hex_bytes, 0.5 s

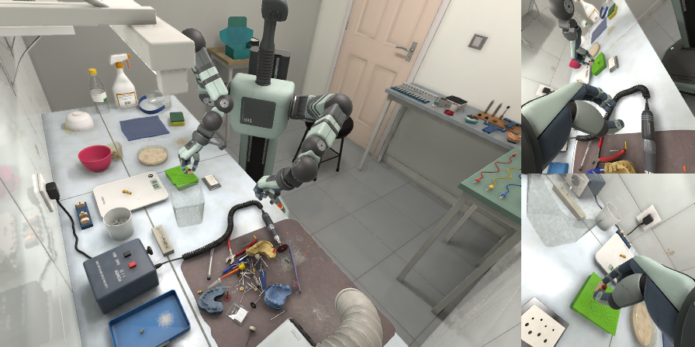R -191 651 795, -1 100 0, -82 -1 -57, 9, tips 12 24 105, 13 54 105, 6 38 53, -8 36 47. L 88 613 638, 0 100 0, 87 0 -49, 24, tips 12 -21 105, 20 -58 105, 5 -58 105, -8 -34 55. Base. Camera 728, 7 62 78, 99 -11 0

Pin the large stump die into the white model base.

84C49C937800800800FFF800800800800800800800800800800800800803808802800800800B37800800800800800800800800800800800800800800800
